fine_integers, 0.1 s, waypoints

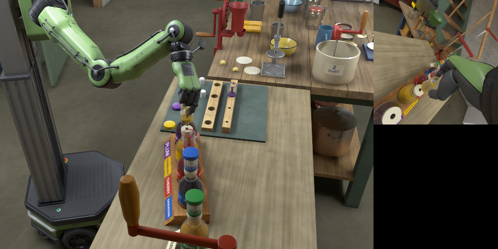R 484 -604 257, -18 -4 -98, 21 -98 0, 19, tips 16 22 124, 16 69 125, 7 45 63, -10 43 55. Base. Camera 306 -1609 941, 14 79 -59, 98 -18 -1
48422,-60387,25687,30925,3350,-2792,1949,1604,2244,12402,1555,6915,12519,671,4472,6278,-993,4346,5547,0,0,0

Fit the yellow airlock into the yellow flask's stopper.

48422,-60387,24487,30950,3215,-2792,458,1723,3645,12099,1678,5542,12132,672,4379,6313,-992,4357,5551,2,0,0
